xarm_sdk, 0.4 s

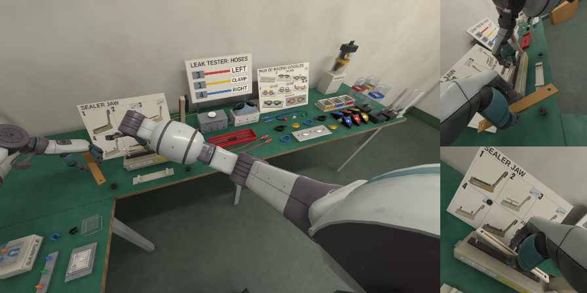R 829 3 118, 0 1 -100, 98 -22 0, 10, tips 23 44 154, 33 75 155, 9 73 155. L 807 240 142, -1 0 -100, -30 95 1, 22, tips 21 -36 153, 35 -78 155, 9 -80 155. Base. Camera 177 -40 706, 58 -34 -74, -50 -86 0
right.set_servo_cartesian([828.6, 3.1, 118.3, 179.8, -0.5, 77.6])
right.set_gripper_position(73)
right.move_thumb(22.6, 43.5, 153.5)
right.move_index(33.1, 75.1, 154.5)
right.move_middle(9.3, 73.2, 154.6)
left.set_servo_cartesian([807.1, 240.2, 142.0, 179.7, -0.2, -162.4])
left.set_gripper_position(158)
left.move_thumb(20.8, -36.3, 153.4)
left.move_index(34.9, -78.0, 155.5)
left.move_middle(9.3, -79.6, 154.6)
base.move(0.0, 0.0, 0.0)

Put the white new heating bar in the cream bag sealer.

right.set_servo_cartesian([827.5, 4.9, 118.2, 178.0, 0.2, 80.8])
right.set_gripper_position(0)
right.move_thumb(23.5, 66.5, 145.5)
right.move_index(31.6, 64.0, 150.8)
right.move_middle(7.8, 61.8, 149.5)
left.set_servo_cartesian([807.1, 240.3, 142.1, 179.6, -0.2, -162.4])
left.set_gripper_position(50)
left.move_thumb(25.9, -62.4, 145.4)
left.move_index(32.1, -63.2, 150.7)
left.move_middle(8.6, -69.4, 150.3)
base.move(0.1, 0.0, 0.0)
